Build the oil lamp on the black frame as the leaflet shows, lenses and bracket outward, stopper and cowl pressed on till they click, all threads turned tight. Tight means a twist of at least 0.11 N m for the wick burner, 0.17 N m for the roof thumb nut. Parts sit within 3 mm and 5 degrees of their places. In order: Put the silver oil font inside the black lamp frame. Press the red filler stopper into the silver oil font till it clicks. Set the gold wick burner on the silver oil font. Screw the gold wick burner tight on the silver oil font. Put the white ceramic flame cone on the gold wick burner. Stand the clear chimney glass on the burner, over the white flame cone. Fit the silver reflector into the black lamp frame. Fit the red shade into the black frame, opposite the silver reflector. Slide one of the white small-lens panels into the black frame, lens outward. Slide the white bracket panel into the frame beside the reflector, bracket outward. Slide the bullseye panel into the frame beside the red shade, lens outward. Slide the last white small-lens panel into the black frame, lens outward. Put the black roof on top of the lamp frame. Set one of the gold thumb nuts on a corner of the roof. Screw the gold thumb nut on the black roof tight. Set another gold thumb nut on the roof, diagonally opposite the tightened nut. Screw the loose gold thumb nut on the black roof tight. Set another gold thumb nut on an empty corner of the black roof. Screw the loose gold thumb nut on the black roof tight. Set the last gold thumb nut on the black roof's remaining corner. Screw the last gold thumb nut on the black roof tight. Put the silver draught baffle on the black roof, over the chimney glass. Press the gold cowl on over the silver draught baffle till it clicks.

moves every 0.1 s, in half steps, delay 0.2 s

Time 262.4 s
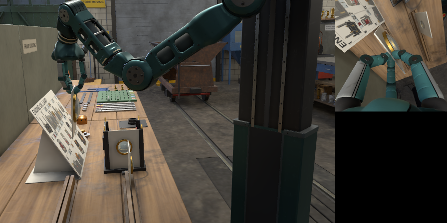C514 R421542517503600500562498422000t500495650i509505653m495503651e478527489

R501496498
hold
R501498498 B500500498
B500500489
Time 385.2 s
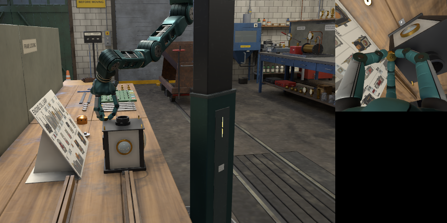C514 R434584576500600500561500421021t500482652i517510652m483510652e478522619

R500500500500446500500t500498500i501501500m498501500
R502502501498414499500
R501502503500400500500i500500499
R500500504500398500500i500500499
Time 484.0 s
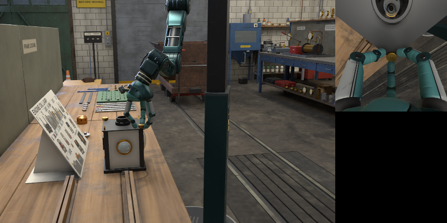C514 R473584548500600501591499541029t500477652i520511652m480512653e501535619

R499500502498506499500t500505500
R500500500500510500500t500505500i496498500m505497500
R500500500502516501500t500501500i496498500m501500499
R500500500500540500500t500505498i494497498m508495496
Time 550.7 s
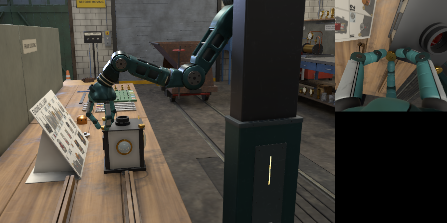C514 R440584543501600499600499498023t500480652i517510652m483510651e519542558

R500500500500560500500t500506498i492495497m509495497
R502500501500596500500t500507497i490494495m510494495
R500500500501612498500t500509496i489493494m512493494
R500500500501618498500t500511495i488493493m514492492
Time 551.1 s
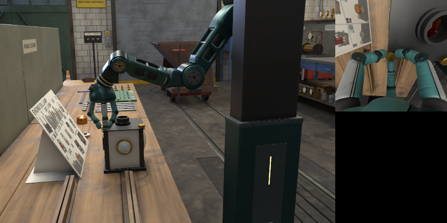C514 R440584543500600499584499446020t500481651i515509651m484509651e517540555

R500500500502618501500t500512494i486492492m516491491
R498498499502616501500
R498498499501616498500i485491492m516490491
R500498500501610498500
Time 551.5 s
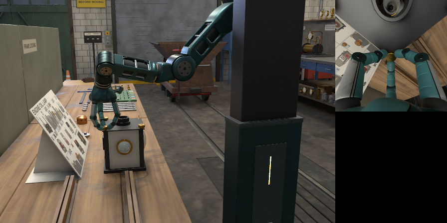C514 R440584543500600499522500402019t500482651i515509651m484509651e506529548

R500498500500568500500
R499498502500524500500
hold
hold
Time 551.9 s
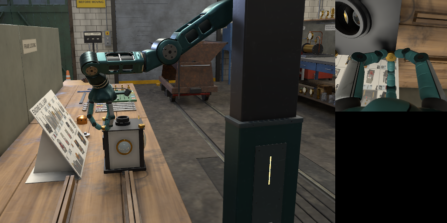C514 R440584543500600500469500405019t500482651i515509651m485509651e497517547

hold
hold
R500498500500496500500t500506498i492495496m508495496
R500498500500492500500t500500501i499500500m500500501
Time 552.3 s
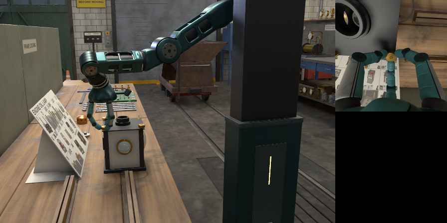C514 R440584543500600500470500405019t500482651i515509651m485509651e496517547

R502498501500486500500t500499500i501500500m499500500
R502498501500476500500t500499500i501501500m499501500
R500500500500440500500t500499499
R500502500500404500500
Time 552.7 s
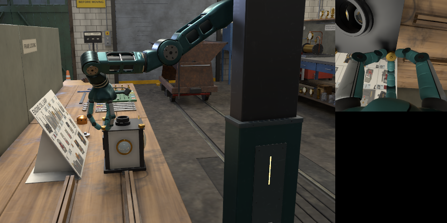C514 R439583543500600500486500401023t500480652i517510652m483510652e498520547

R503500499499386502500i500500499
R502500501499382502500
R504500502500382500500
R501500503500384500500
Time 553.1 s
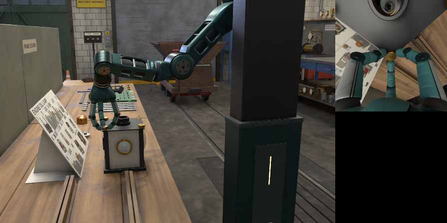C514 R440584543501600499566499425024t500479651i518510651m483510652e511534551

R499500502499384502500
R499500502499390502500
R499500502499432502500m500500499
hold
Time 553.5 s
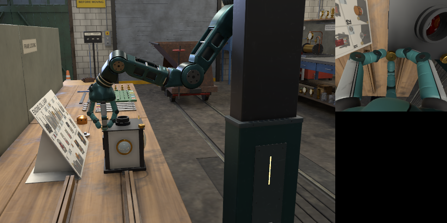C514 R440584543501600500600499491024t500479651i518510651m483510652e519541557

hold
hold
R503502499500504500500t500502501i499499501m498501501
R503502499500508500500
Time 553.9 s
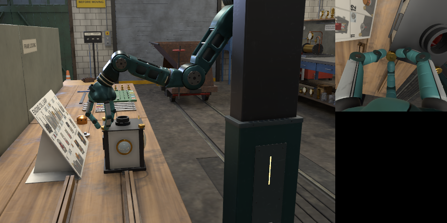C514 R439584543500600500600500501024t500479651i518510651m482510651e519542558

R502500501500512500500t500502501i498499501m498501501
R500500500500524500500t500501499i498499499m503498499
R501500498501560498500t500504498i494496497m508495497
R503500499501596498500
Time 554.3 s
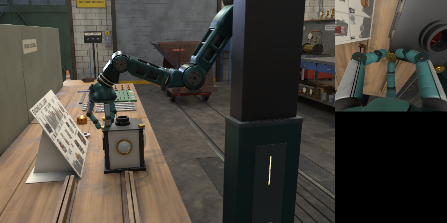C514 R440584543500600500599500489024t500481652i517510652m481511652e519542558

R501500498500614500500t500505498i494497497
R500500500500618500500t500507497i493496496m507496497
R500498500501616498500t500508496i491495495m509495495
R498498499501616498500t500510495i490494494m511493494
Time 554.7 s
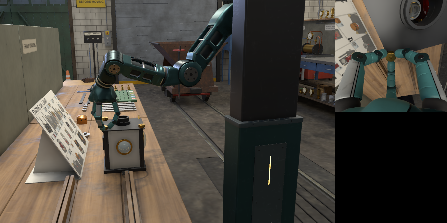C514 R440584543500600499552499415020t500481651i515509651m484509651e512535551

R498498499503618499500t500511495i488493493m513492493
R500498500503610499500t500512494i486491492m514491492
R500496500500566500500i486491492
R499496502500524500500i486491492
